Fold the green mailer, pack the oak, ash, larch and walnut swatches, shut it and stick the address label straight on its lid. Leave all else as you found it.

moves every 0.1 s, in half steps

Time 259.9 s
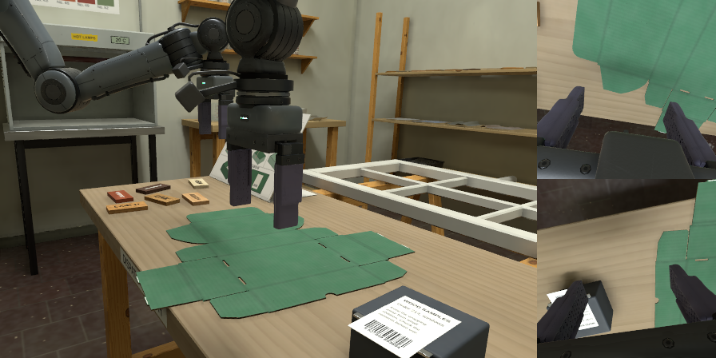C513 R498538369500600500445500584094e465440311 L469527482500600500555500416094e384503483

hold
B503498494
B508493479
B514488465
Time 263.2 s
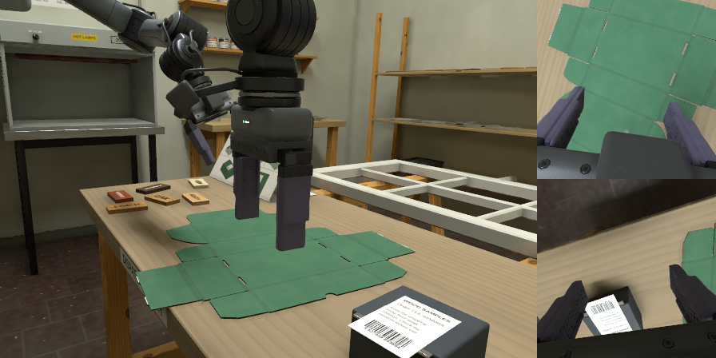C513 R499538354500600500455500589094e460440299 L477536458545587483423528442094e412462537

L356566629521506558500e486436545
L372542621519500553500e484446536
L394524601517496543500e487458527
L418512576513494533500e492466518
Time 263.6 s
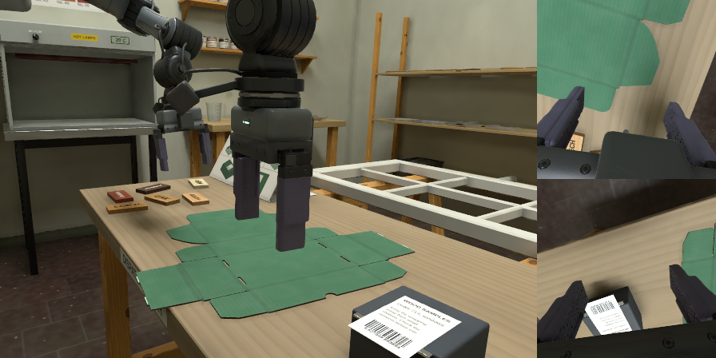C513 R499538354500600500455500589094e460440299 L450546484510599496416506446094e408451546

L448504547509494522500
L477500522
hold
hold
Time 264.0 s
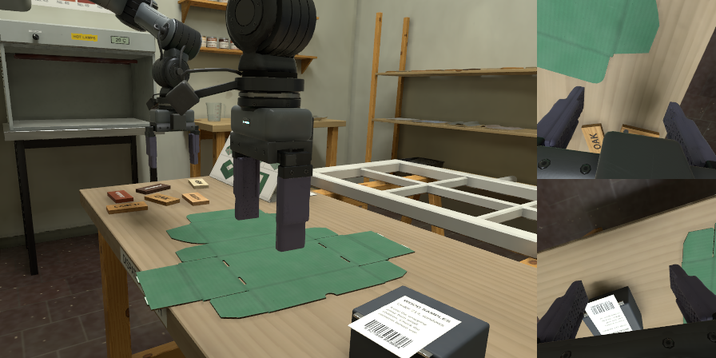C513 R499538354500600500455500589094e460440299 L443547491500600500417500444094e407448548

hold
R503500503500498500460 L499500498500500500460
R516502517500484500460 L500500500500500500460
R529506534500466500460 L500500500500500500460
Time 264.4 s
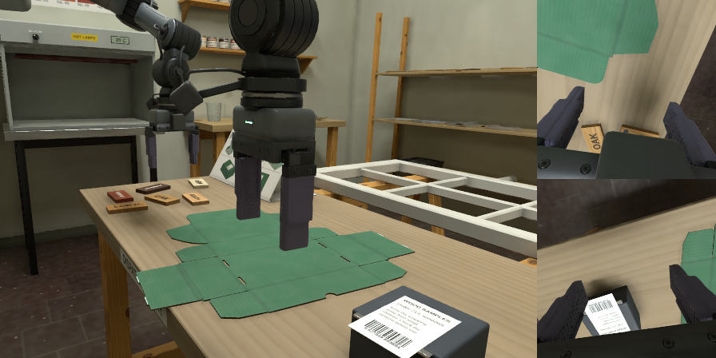C513 R501538355500600500450500587094e461443300 L442547490500600500417500444089e407448548

R544510549500450500500e532564541 L500500500500500500460
R554510560500442500460e548552554 L500500500500500500460
R558510565500438500460e555538562 L500500500500500500460
R557510566500436500460e556522564 L500500500500500500460
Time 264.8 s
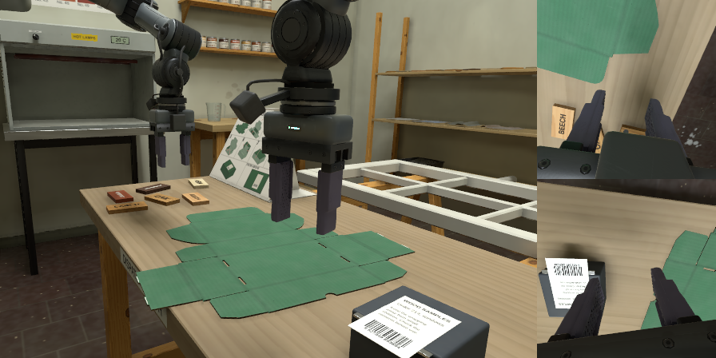C513 R512540367499600500419499559048e470454311 L443547490500600500417500444041e407448548

R557510566499436498460e557508566 L500500500500500500460
R558510563499436498466e555500568
R558510565500436500500e554492571
R558510565500436500500e553484573
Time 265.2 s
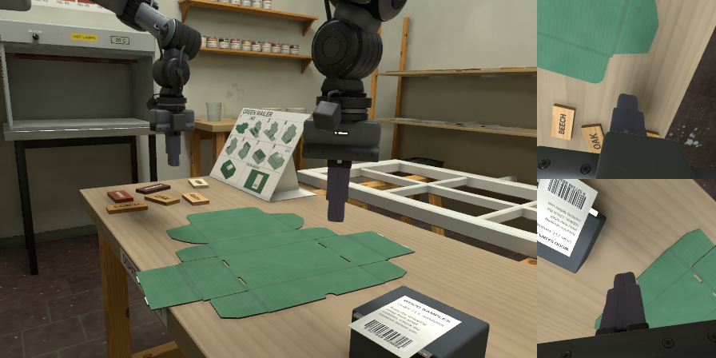C513 R524543382499600500401499513000e482455327 L443547490500600500417500444000e407448548

R558510563499436498500e550476577
R558510563501436497500e545476579
R560510564502436499500e539482588
R557510561500438500500
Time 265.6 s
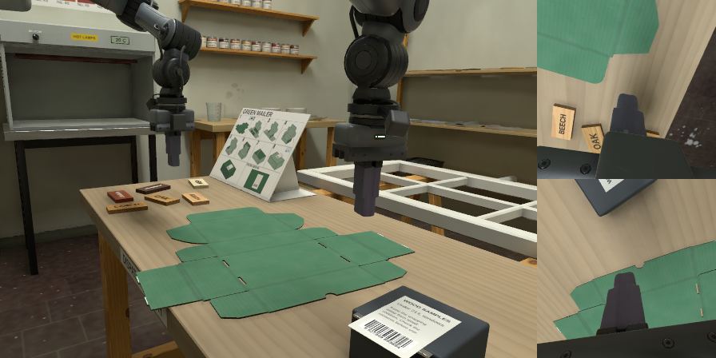C513 R538545396499600500407499464000e493450345 L443547490500600500417500444000e407448548

R548508554499446498500 L498500501
R536508542499458498500
R519504520499478498500
hold
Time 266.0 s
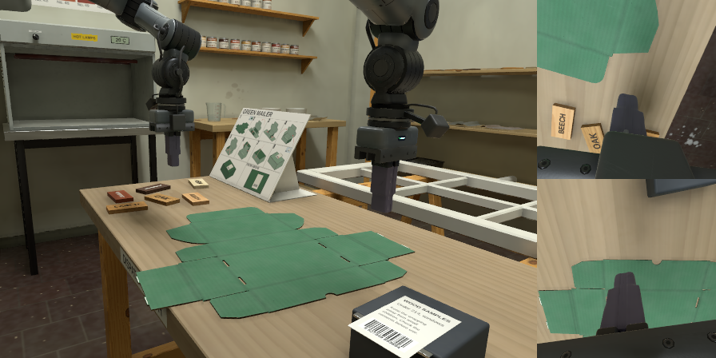C513 R546547405500600500422500437000e496450359 L442547491500600500417500444000e407448548

R499500498500498500500
hold
hold
R500502500
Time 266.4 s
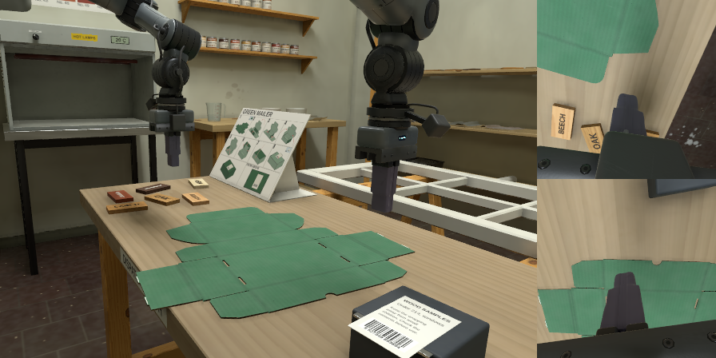C513 R546547405500600500423500437000e496450359 L442547491500600500417500444000e407448548

R500510500e499508498 L500508500e506506498
R500522500e499524498 L500524500e506520498
R500536500e499538498 L499538498e503538497
R500548500e500546500 L500546500e501548497
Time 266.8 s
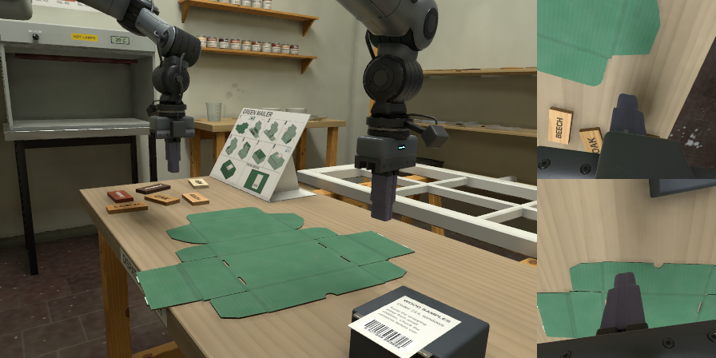C513 R546552405500600500423500437000e496455359 L442552490500600500417500444000e407453547

R498556501e499550503 L500554500e501552497
R498554501e498548501 L500554500e501550497
R500548500e500546500 L500548500e501548497
R502544499e500546500 L501544502e499546498
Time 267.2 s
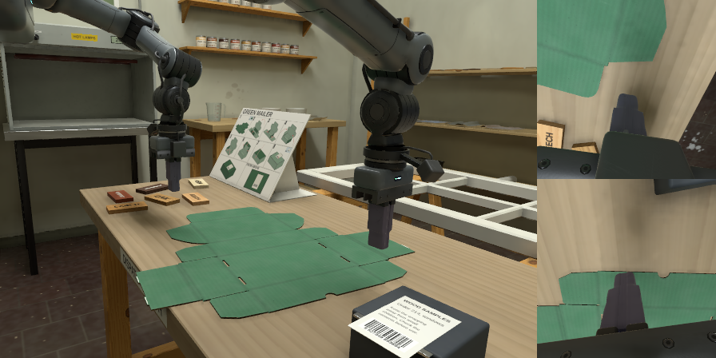C513 R546563405500600500422500437000e496466360 L442564490500600500417500444000e407464547

R500542500e499544498 L501542502e500544500
R500534500e500538496 L500534500e502540499
R500518500e500524496 L500518500e502526499
hold
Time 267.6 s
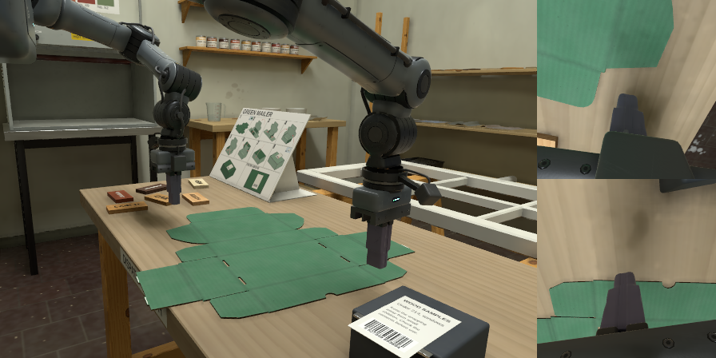C513 R545571405500600500423500437000e496474359 L442571490500600500417500444000e407472547

hold
hold
R500502500
hold
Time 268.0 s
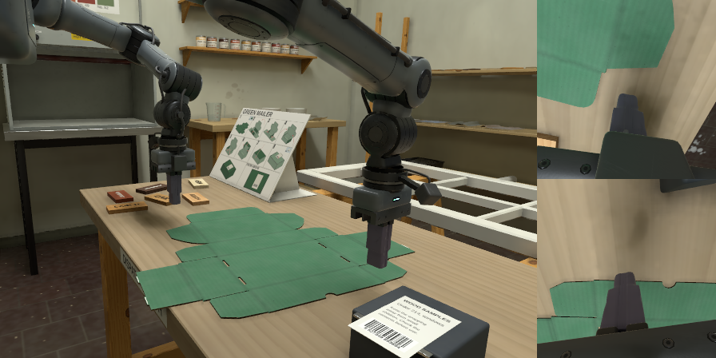C513 R546570405500600500422500437000e496474359 L442571490500600500417500444000e407472548

R500514500 L498514501
R500540500502502499500 L499540503500502500500
R497556499 L499554503
R497552499 L498550501
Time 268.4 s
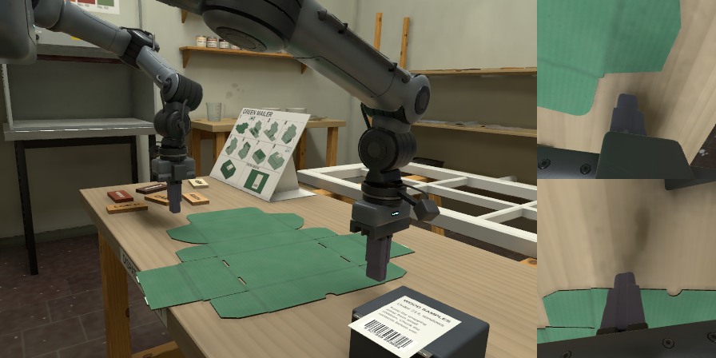C513 R546578405500600500422500438000e495477361 L442578491500600500417500444000e407476546

R500540500 L500540500
R501528502 L504528499
R501520502 L504520499
R501516502 L502516499
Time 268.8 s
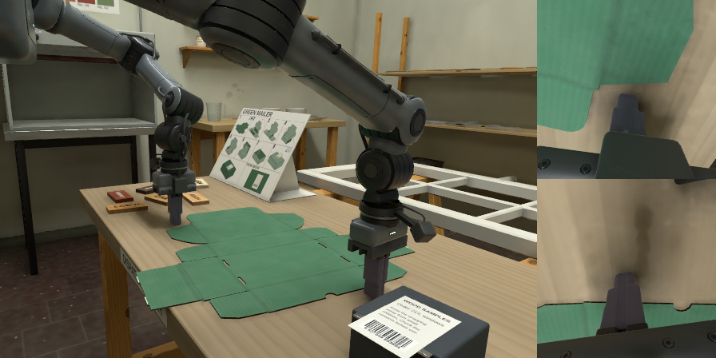C513 R546585405500600500422500437000e494481365 L443585491500600500417500444000e407480545

R498512501 L500512500
hold
hold
R498506501 L500506500
R497500503 L501500497
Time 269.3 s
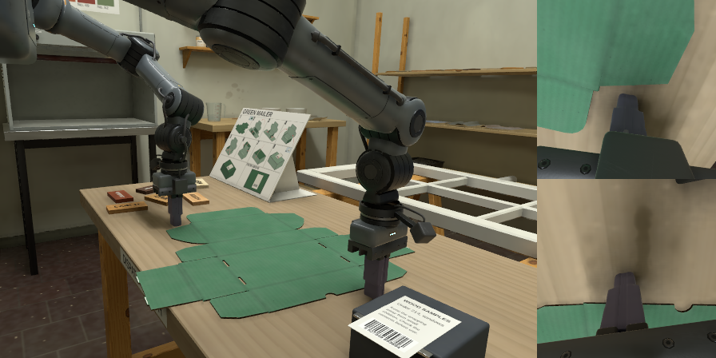C513 R546585405500600500422500438000e494481365 L443585491500600500417500444000e407480545

R495500509 L507500495
R494500511 L510500492500500500500
R494502511 L510502492
R495504509 L506504493
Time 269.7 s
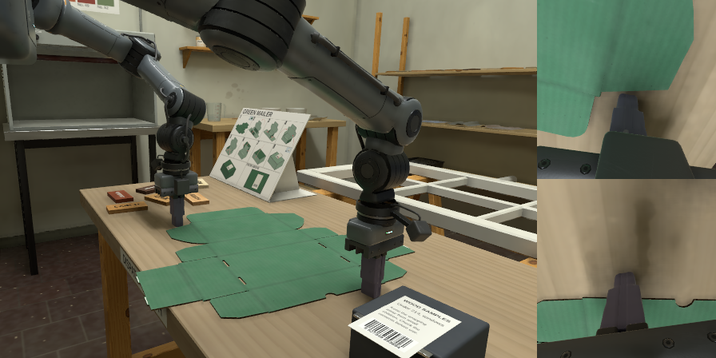C513 R545585407500600500422500438000e494481365 L444585490500600500417500444000e408480543

R491504510 L511504489
R487504512 L514504486
R489498509 L509498490
R488492507501502502500 L509494494
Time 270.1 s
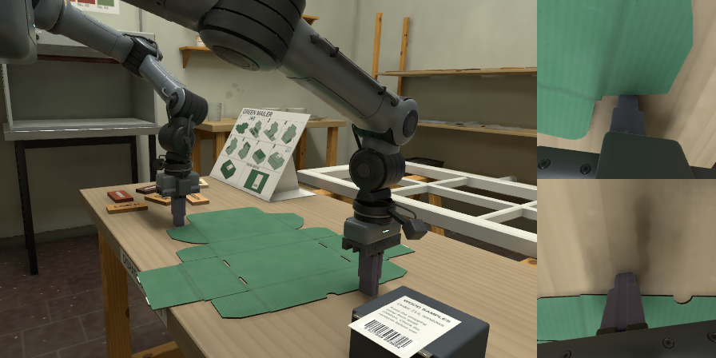C513 R544584408501600500422501438000e494481365 L445585489499600501417499444000e410481542

R478492500501506504500 L512492504499506498500
R467496492503510503500 L517494517499512496500e500482506
R449500482503518501500 L523496530497518497500
R434502475501524502500 L527496541497524499500
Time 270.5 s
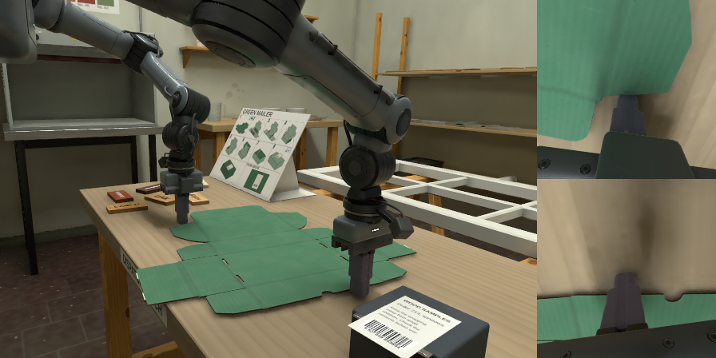C513 R538583405501600500416501446000e493481356 L447584493499600501413499451000e410478543

R424502472501530504500 L533498549499530498500
R421500465501534502500 L536500557499534498500
R416500467500534500500 L539500555499534498500
R414500474500534500500 L542500552500534500500
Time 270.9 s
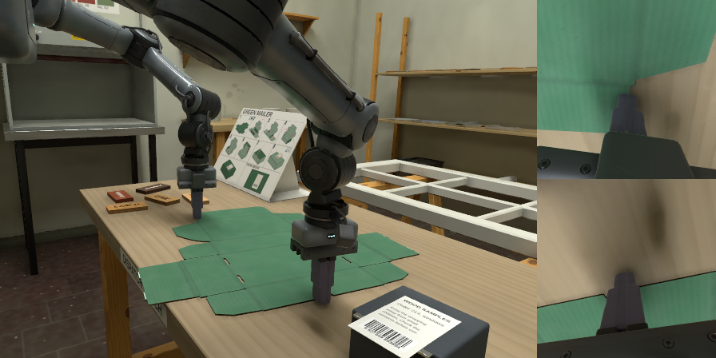C513 R520583398501600500405501468000e488482340 L455584504500600500403500474000e409474545

R415500480501534502500e477498449 L548500550500534500500
R416500484501536502500e480496456 L551500546500536500500
R413502488500536500500 L555500540500536500500
R411502493500534500500 L557500535502534499500
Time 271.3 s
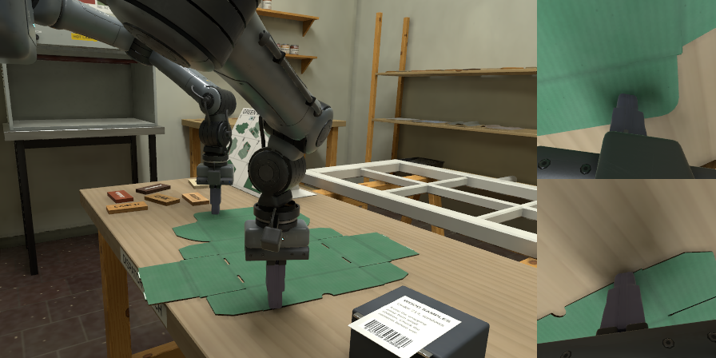C513 R503583395501600500400501491000e483483330 L465584513500600500400500498000e414471542

R411500499501534502500 L559500530502534499500
R413500505501534502500 L562498525499536498500
R419500509500532500500 L559498519499534498500e541492462
R429502511500528500500 L552500516500528500500
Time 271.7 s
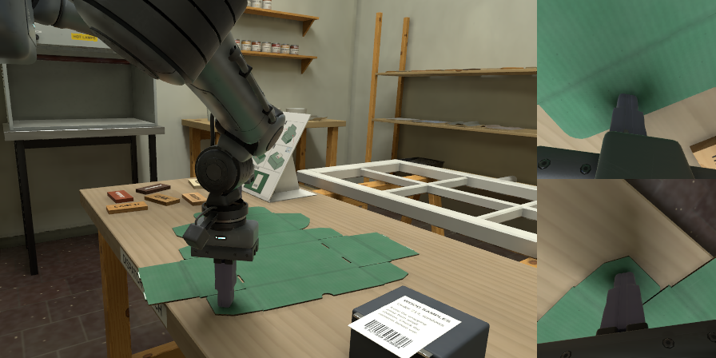C513 R484583395501600500401501517000e480485327 L478583519500600500403500524000e422470535

R446502511501522502500 L542500509502522499500
R462500507501516502500 L530500505502516499500
R475500493 L517500515500508500500
R485496480500502500500 L508496525
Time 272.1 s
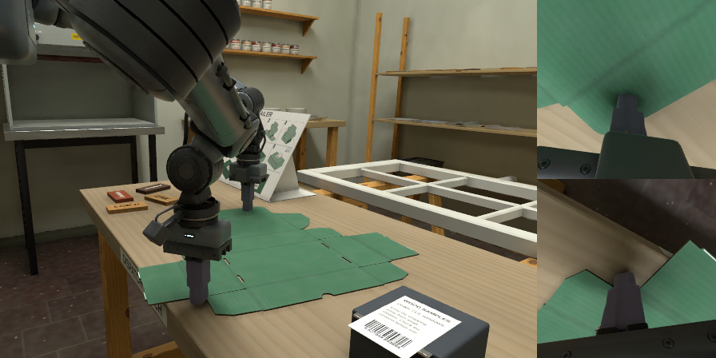C513 R473583396500600501405500532000e478488327 L487583522500600500408500539000e427470529

R493472483 L501472519
R504446494500498500500 L498446505500496500500
R536442520500484500500e524470516 L481442486500474500500
R566454540498468501500e542466541 L459454469500452500500
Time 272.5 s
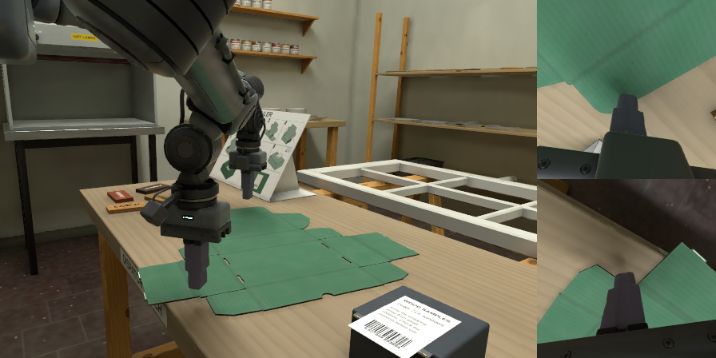C513 R473576394501600501404500530000e480483325 L486576524500600500407500536000e424464534

R584476553498458501500e550464560 L445476460500440500500
R592492558500456500500e543476565 L443492454500436500500
R596498561500454500500e535488566 L442500452500434500500
R595500559500454500500e535480572 L442502452500434500500
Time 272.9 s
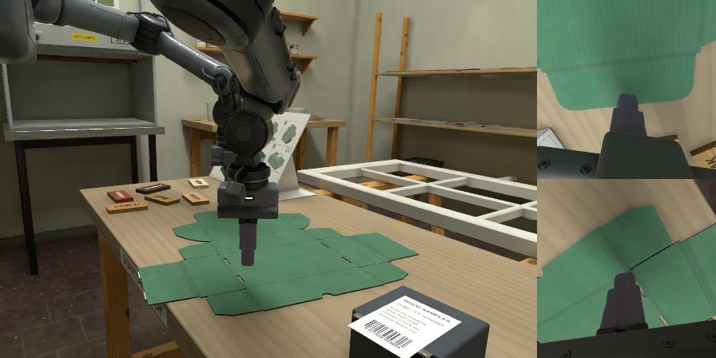C513 R495571408500600500400500494000e489477339 L473571513501600501401501484000e416465542

R596500561500454500500e532478575 L443500454499434503500
R597498560500454500500e526484576 L442500452499434503500
R597500560500452500500 L444500451500434500500
R597500560501452497500 L440502453500434500500
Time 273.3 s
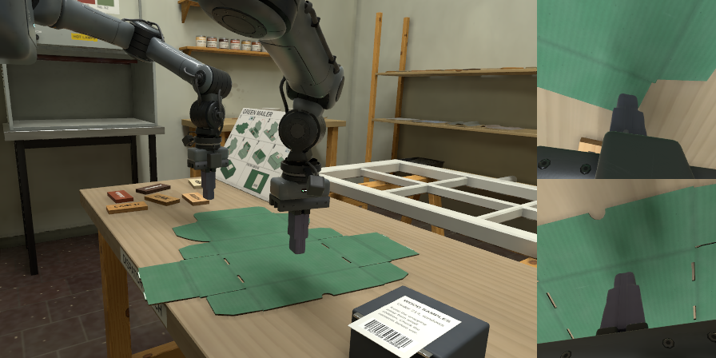C513 R516571421499600500409499459000e496474357 L460571503500600501421500438000e410470546

R596500561501454497500 L443502454498432501500e483518507
R592500558499456498500 L445502453498434501500
R580500550499462498500 L452500461500446500500e494512500
R561500538500470500500 L463500472500458500500e504494499
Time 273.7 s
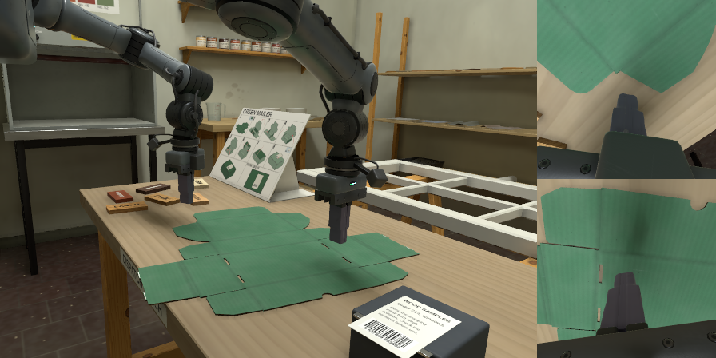C513 R534571432500600500425500434000e497472379 L449571494500600500455500411000e407474547

R533502519500482500500 L480500482498476501500e507490497
R511500506
hold
hold
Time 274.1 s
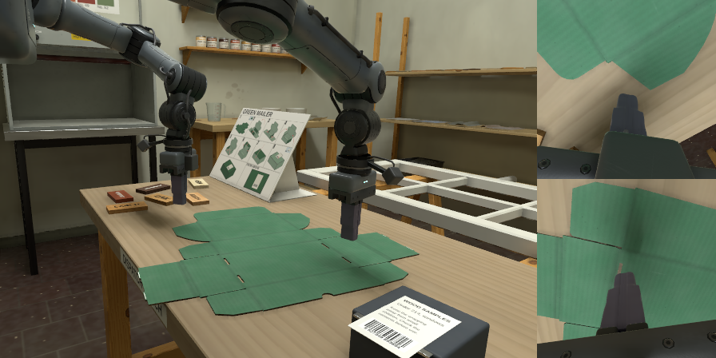C513 R540571436499600500433500426000e496472386 L445571491500600500468500405000e408473547

R500502500
hold
R493502488500502500500 L501502508500508500500
R480504467500504500500 L505506524500520500500
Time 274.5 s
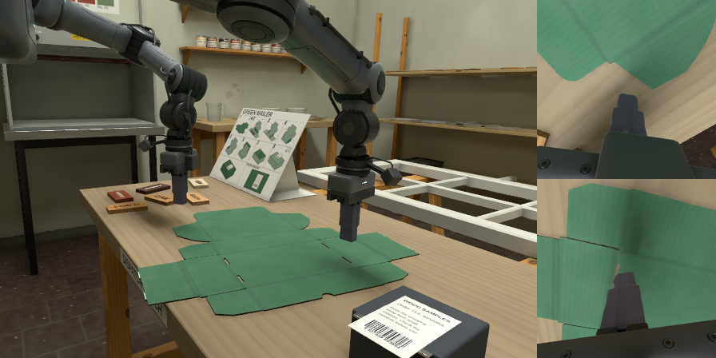C513 R539571434500600500432500427000e496472385 L446571493500600500464500407000e408472547

R468508446500508500500 L508508536500534500500
R460510432500510500500 L511510543500544500500
R456512427500508500500 L511510549500546500500
R456512427500508500500 L512510551502546499500
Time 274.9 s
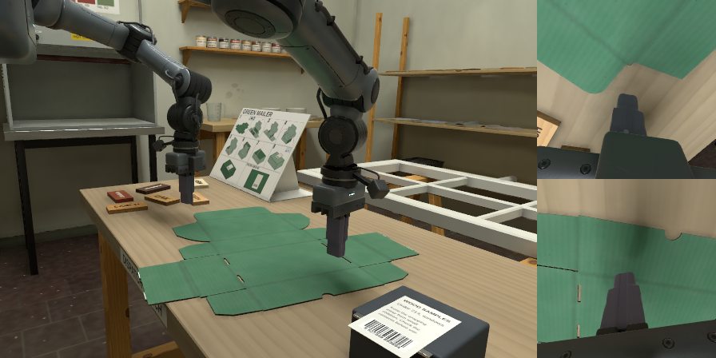C513 R530573419500600500427500431000e497473365 L448573503500600500436500423000e404470550

R456510429500510500500e490496416 L512510551502548499500e493482509
R456510427500510500500e487494419 L511512549500548500500
R456510427501510502500e481496421 L513510549500548500500
R456512427501510502500 L511510549500548500500
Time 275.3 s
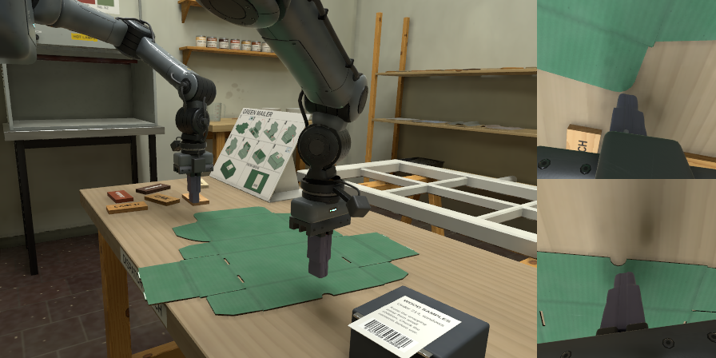C513 R520576403500600501422500437000e494472346 L451576514500600500412500452000e403467552

R458510428500508500500 L513510549500546500500
R457512431500508500500 L512512547500544500500
R468516446500508500500 L508518536500534500500
R481528469 L505526517500518500500
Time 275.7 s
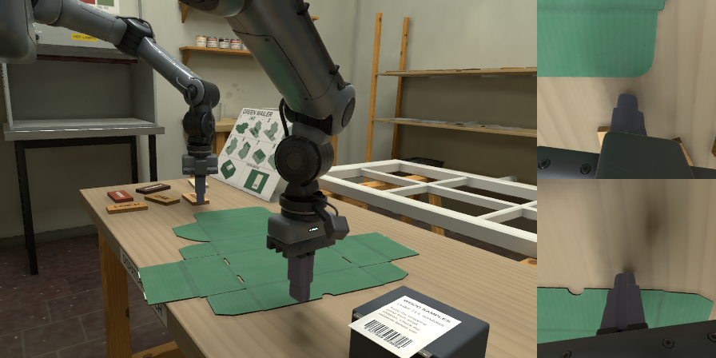C513 R512579390500600500419501442000e488472332 L453579522500600500402500478000e402466552

R494530490 L500528506500508500500
R496526500 L502524499
R497518508 L504518494
R496512510 L506512489
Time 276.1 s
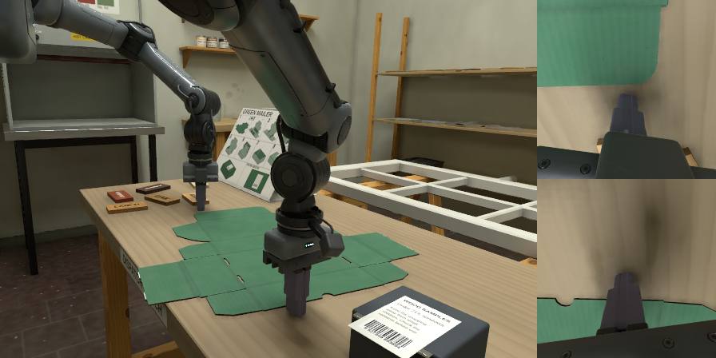C513 R511584391500600500419500442000e488474333 L454584522500600500402500480000e403469551

R496506512 L506506487
R496504510 L504504490
R496504510 L507504484
R493504514 L509504479
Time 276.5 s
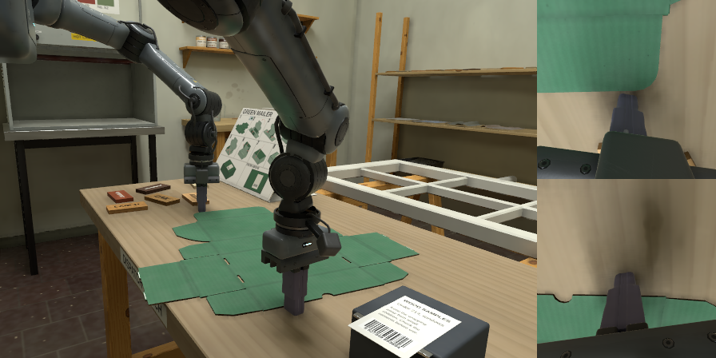C513 R511585392500600500419500442000e488475334 L455585520500600500402500480000e404470550

R491500516 L507502480
R494494511 L504496488
R487492512503502501500 L507492491497502499500
R476494510504506500500 L514492497497506499500
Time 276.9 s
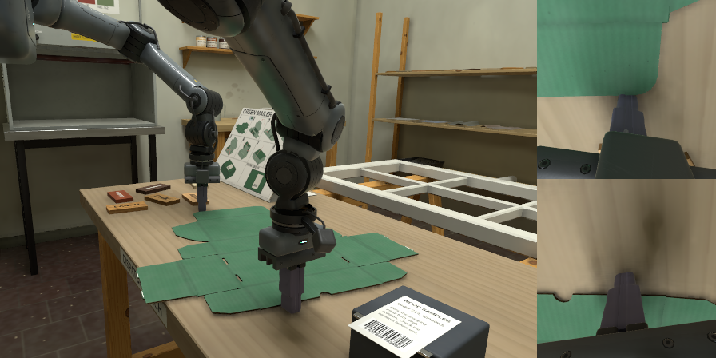C513 R509584392501600498418500443000e488475335 L455584520499600502402499481000e405470549

R461496509505510502500 L521496504497512497500
R445498507505514502500e493496483 L525498507497518497500
R432498508504518500500 L530498511497522499500e518488491
R424498509504522500500 L538498513497524499500e523488487
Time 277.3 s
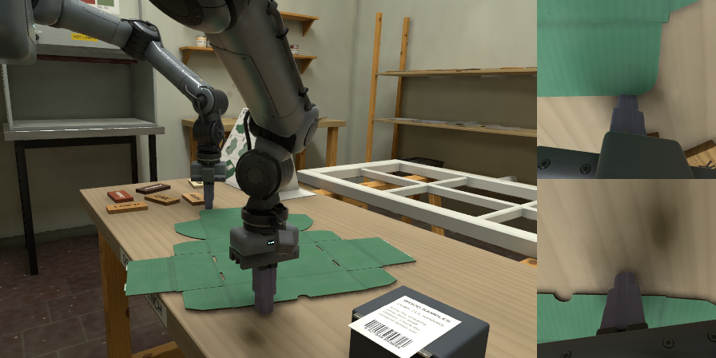C513 R497584391501600499411500454000e486475331 L460584525499600502400499494000e408468548

R418498511503524503500 L541498511495526498500e522492485
R417498514505526502500 L541498511495526498500
R419498518504524500500 L542498509496526500500
R419498519504524500500 L543500504496526500500
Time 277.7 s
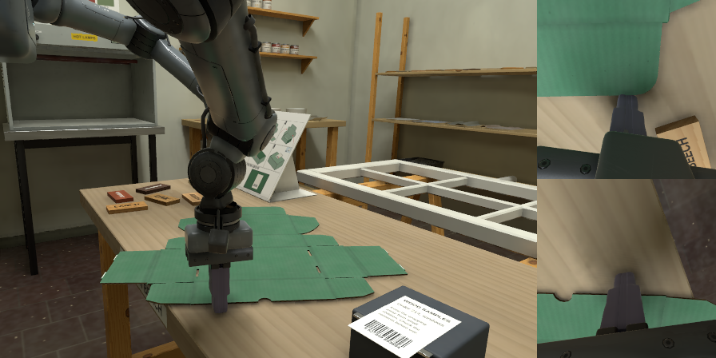C513 R482584391501600498405500470000e484477329 L467584529499600502401499510000e413467544

R421496523504524500500 L544500502496528500500
R421498528504526500500 L543500500496528500500
R421498529505526502500 L543500495496526500500
R422498531504524500500 L543500494496526500500
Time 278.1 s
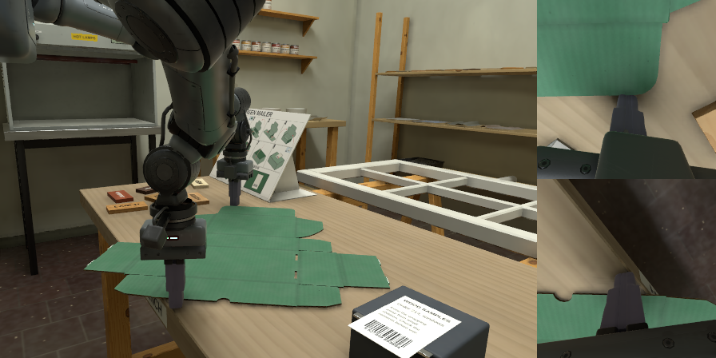C513 R462584395500600498400500491000e483482331 L478583533500600502405499531000e419467538

R429496533504524500500 L540500488496526500500
R436498534506522500500 L536500488496524500500
R448498532506520498500 L531502485496520500500
R459496527504516499500e506522532 L522502485496516500500e514514481
